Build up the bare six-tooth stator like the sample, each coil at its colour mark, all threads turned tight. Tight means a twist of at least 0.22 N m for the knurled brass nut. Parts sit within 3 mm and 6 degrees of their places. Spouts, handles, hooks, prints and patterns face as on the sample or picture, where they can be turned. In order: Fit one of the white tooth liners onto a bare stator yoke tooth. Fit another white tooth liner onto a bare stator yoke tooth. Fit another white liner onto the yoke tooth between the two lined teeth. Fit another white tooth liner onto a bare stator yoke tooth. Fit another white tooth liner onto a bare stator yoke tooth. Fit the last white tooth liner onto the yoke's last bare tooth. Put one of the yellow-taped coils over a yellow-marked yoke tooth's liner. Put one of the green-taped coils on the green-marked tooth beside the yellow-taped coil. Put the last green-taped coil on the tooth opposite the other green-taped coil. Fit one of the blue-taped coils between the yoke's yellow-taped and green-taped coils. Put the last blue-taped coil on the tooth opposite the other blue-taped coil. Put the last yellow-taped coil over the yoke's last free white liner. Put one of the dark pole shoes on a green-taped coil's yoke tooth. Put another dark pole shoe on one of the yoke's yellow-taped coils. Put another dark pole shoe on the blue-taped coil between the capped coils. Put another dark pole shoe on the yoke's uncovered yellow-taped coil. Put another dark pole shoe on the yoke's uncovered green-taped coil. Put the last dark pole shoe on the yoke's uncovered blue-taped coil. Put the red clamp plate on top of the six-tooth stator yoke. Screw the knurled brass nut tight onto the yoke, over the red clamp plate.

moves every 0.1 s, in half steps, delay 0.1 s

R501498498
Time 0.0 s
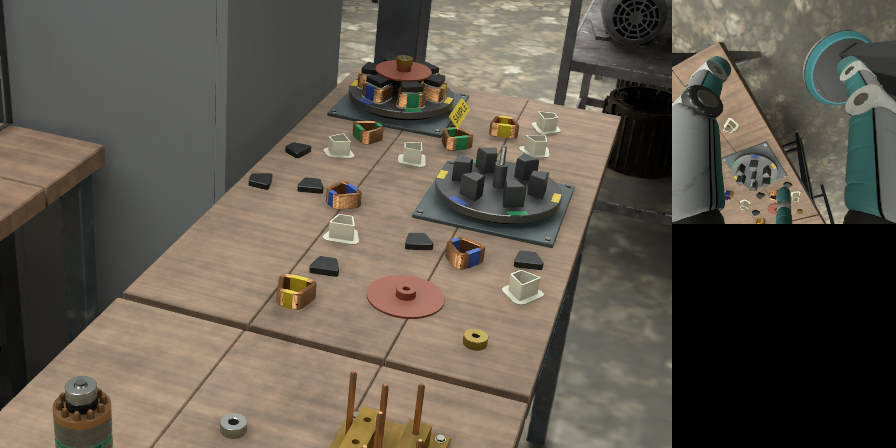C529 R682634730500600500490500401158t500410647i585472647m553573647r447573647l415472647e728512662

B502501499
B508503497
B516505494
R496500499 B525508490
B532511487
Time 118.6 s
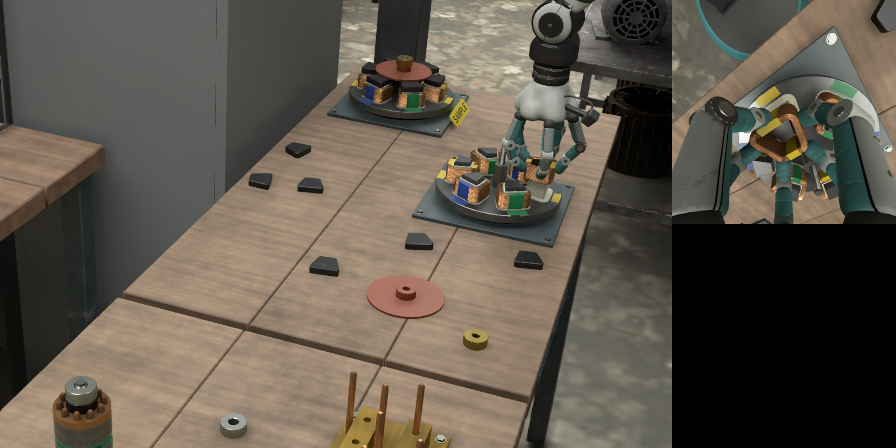C529 R599700669503600499405503532047t500466645i533490645m518524644r482524644l468490645e632543652

R503524500
R502522501
R502516501
R503510500
R503508500
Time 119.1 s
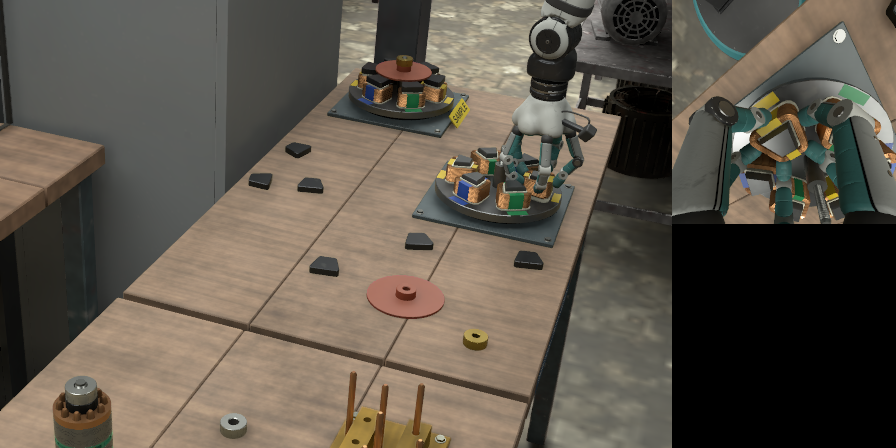C529 R599707669503600499405503532047t500466645i533490645m518524644r482524644l468490645e626548655

Rt500514494i481498493r505493497l519498493
hold
Rm494494497r504493497
hold
Rt500510496i486501495m496495498r503495498l514501495
Rt500503499i495500499m499498500r501498500l505500499
Rt500499500i500499500m501500500r500501500l500499500
Ri500499500l500499500
R504500501i500499500m501501500r499501500l499499500
Rt500499500i501499500
R503496500t500497500i502499500m502503500r497502500l497499500
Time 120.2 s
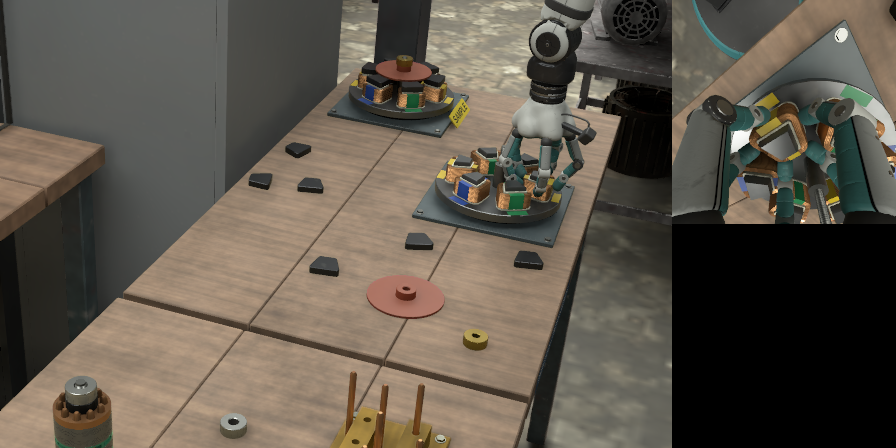C529 R599708669503600499405503532050t500464645i535489645m519526644r483526644l466490645e625548655

R503476500t500497500i503498500m502503500r496503500l497499500
R503454500m503503500
R502440501i502499500m503504501r496505501l498499500
R501434498t500499501i501500501m502502502r498502502l499499501
R499436492500502500500t500502501i498501501m500500502r500500502l502500501
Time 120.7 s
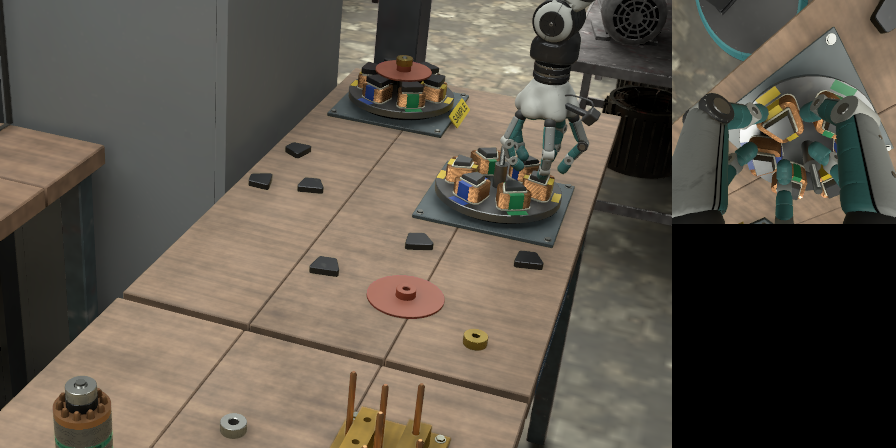C529 R599696668503600499405503532060t500460645i538488646m522530645r478531645l462488646e636541649

R493444481t500502501
R487462460500502500500t500503501i496501501l503501501
R484484442499502502500t500501500i497501499m498498499r501498499l503501499
R482506432499502502500t500507498i490503497m494491497r506491497l510503497
R483520428502504501500t500501500i498501500m500499500r500499500l501500500
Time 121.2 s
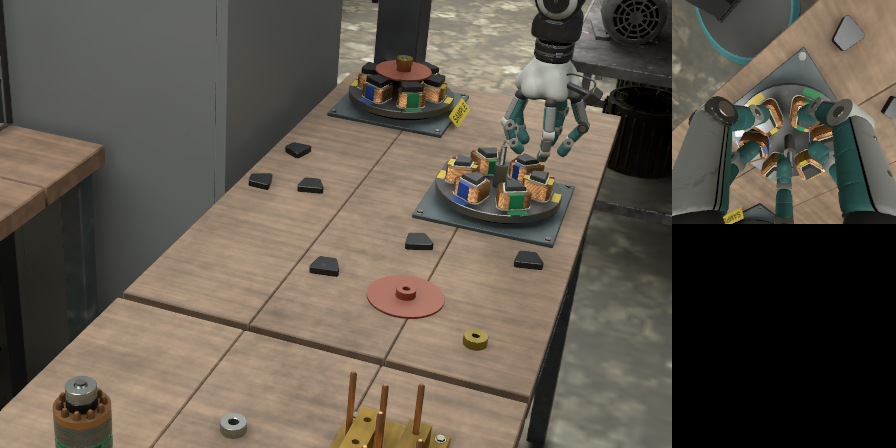C529 R595688658502600499406502533056t500463646i534489646m521529646r479529646l466489646e643537642

R486534425t500505499i494502499m497496499r503495499l506502499
R488542424499502502500t500498501i504499502m503504502r497504502l496499502
R491548424497502503500t500498501
R495552425499504502500
R499552428
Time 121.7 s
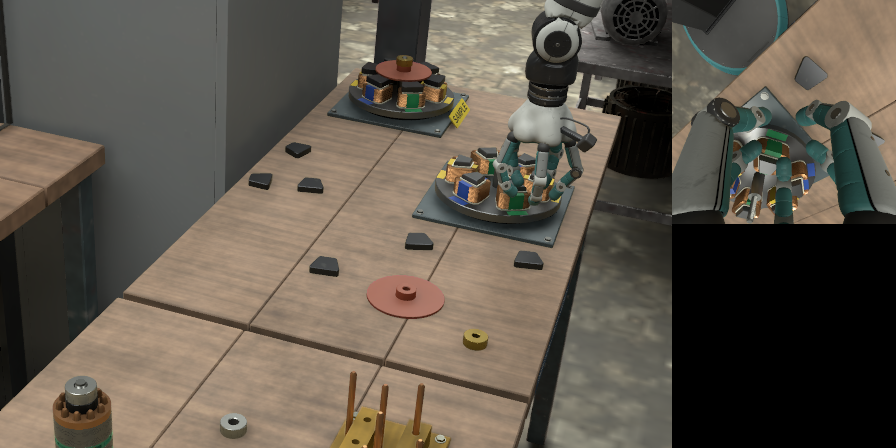C529 R592699637501600500407501536053t500465646i533490647m520528646r480528646l467489647e631541635

R502548433499502502500
R503540453499502504500
R502530473
R502516488
hold
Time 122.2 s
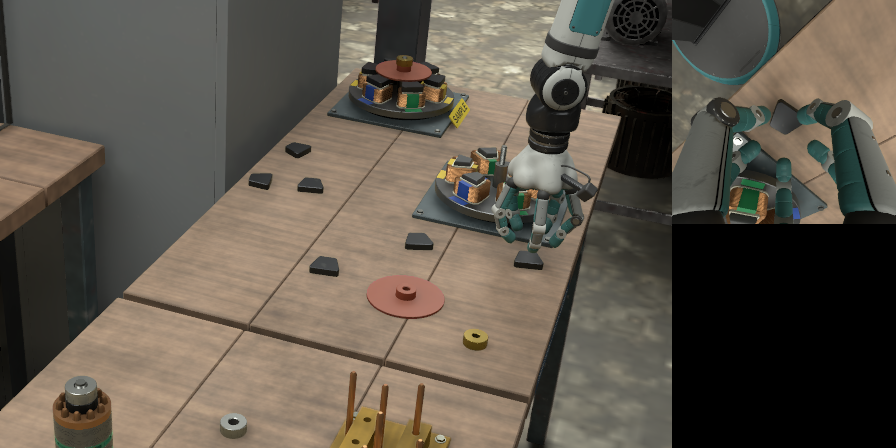C529 R591710623500600500407500538055t500464647i534489647m521528647r479529647l466489647e619549626

hold
hold
R503512500
R502526501
R502532501
